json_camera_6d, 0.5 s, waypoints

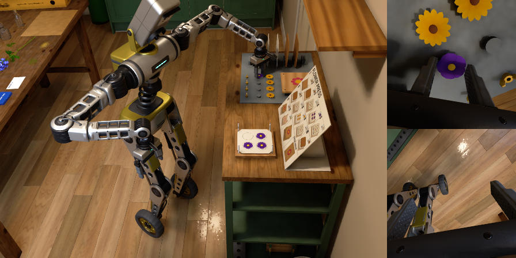R -174 152 1546, 8 74 67, -59 57 -57, 110. L 374 -313 2141, 8 74 66, -78 45 -42, 42. Base. Camera 1253, -8 -74 -67
{"right": {"position": [-0.174, 0.152, 1.546], "rotation": [0.807, 0.346, -0.479, -0.585, 0.574, -0.572], "gripper": 0.110}, "left": {"position": [0.374, -0.313, 2.141], "rotation": [0.615, 0.489, -0.619, -0.785, 0.455, -0.421], "gripper": 0.042}, "base": [0.000, 0.000, 0.000]}

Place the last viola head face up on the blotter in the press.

{"right": {"position": [-0.174, 0.152, 1.546], "rotation": [0.807, 0.346, -0.479, -0.585, 0.574, -0.572], "gripper": 0.110}, "left": {"position": [0.368, -0.334, 2.106], "rotation": [0.611, 0.491, -0.621, -0.788, 0.452, -0.418], "gripper": 0.039}, "base": [0.000, 0.000, 0.001]}
